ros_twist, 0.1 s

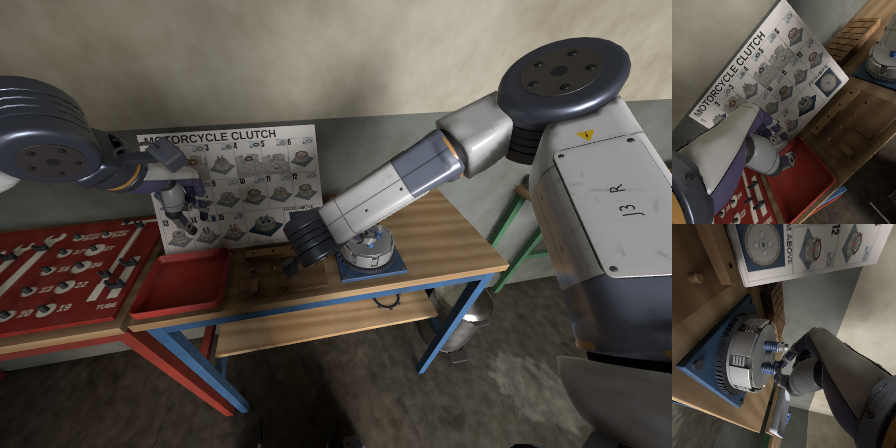R 506 -161 934, 8 -76 -64, 100 3 8, 1, tips 14 35 124, 16 58 126, 6 44 72, -9 40 64, -21 39 58. L 497 176 1033, 0 0 -100, -97 26 0, 11, tips 15 -28 124, 15 -66 126, 7 -43 74, -10 -40 66, -22 -39 59. Base. Camera 132 -15 1306, 75 -13 -65, -18 -98 0

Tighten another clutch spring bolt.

right_twist: {linear: {x: 0.007, y: 0.000, z: -0.003}, angular: {x: 0.01, y: -0.01, z: -0.74}}
right_gripper: {position: 0.000}
right_thumb: {thumb_x: -0.001, thumb_y: 0.014, thumb_z: -0.003}
right_index: {index_x: 0.000, index_y: -0.014, index_z: -0.007}
right_middle: {middle_x: 0.000, middle_y: 0.001, middle_z: -0.014}
right_ring: {ring_x: 0.000, ring_y: 0.000, ring_z: 0.000}
right_little: {little_x: 0.004, little_y: 0.006, little_z: -0.014}
left_twist: {linear: {x: 0.000, y: 0.000, z: 0.000}, angular: {x: 0.00, y: 0.00, z: 0.00}}
left_gripper: {position: 0.012}
left_thumb: {thumb_x: 0.000, thumb_y: 0.000, thumb_z: 0.000}
left_index: {index_x: 0.000, index_y: 0.000, index_z: 0.000}
left_middle: {middle_x: 0.000, middle_y: 0.000, middle_z: 0.000}
left_ring: {ring_x: 0.000, ring_y: 0.000, ring_z: 0.000}
left_little: {little_x: 0.000, little_y: 0.000, little_z: 0.000}
cmd_vel: {linear: {x: 0.000, y: 0.000}, angular: {z: 0.00}}
